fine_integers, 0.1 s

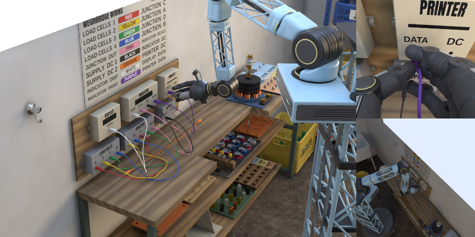R 560 -510 1024, 81 -47 -35, -50 -86 0, 0, tips 0 -12 176, 30 -6 173, 0 11 179, -30 -6 173. Base. Camera 536 1766 2041, 1 -89 -45, -100 -1 1
56017,-50958,102406,22781,-6163,15860,0,0,-1185,17567,3034,-593,17282,0,1136,17857,-3034,-584,17282,0,0,0

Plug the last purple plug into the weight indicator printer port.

56577,-51308,102496,22759,-6158,15874,0,0,1909,15718,3034,-1039,17061,0,-1003,17014,-3034,-1120,17012,1,0,-2
